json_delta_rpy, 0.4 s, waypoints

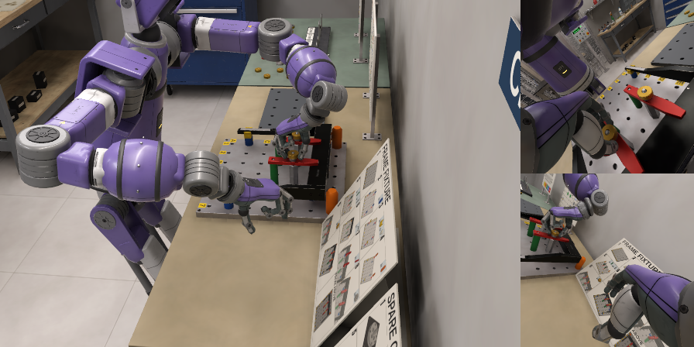R 392 -380 164, 14 10 -98, 80 57 17, 62, tips 15 8 124, 23 85 125, 6 85 126, -10 41 66. L 413 -19 106, 0 0 -100, 95 -31 0, 26, tips 16 -26 125, 24 -67 125, 6 -68 126, -11 -43 56. Base. Camera 557 -1335 924, -15 82 -55, 99 14 -6

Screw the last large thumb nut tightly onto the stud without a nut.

{"right": {"position": {"x": 0.0, "y": 0.2, "z": 0.0}, "thumb": {"thumb_x": 0.1, "thumb_y": -0.2, "thumb_z": 0.1}, "index": {"index_x": 0.0, "index_y": -0.2, "index_z": 0.0}, "middle": {"middle_x": 0.0, "middle_y": -0.2, "middle_z": 0.0}, "ring": {"ring_x": 0.0, "ring_y": 0.0, "ring_z": 0.1}}, "left": {"position": {"x": 0.4, "y": 0.5, "z": -0.5}, "rotation": {"roll": 0.0, "pitch": 0.0, "yaw": 21.9}, "grip": 0.38, "thumb": {"thumb_x": -1.1, "thumb_y": 5.3, "thumb_z": 0.0}, "index": {"index_x": 0.0, "index_y": -4.6, "index_z": 0.0}, "middle": {"middle_x": 0.0, "middle_y": -4.0, "middle_z": 0.0}, "ring": {"ring_x": 0.0, "ring_y": 1.0, "ring_z": 5.0}}, "base": {"forward": -0.2, "left": 0.0, "turn_left": 0.0}}
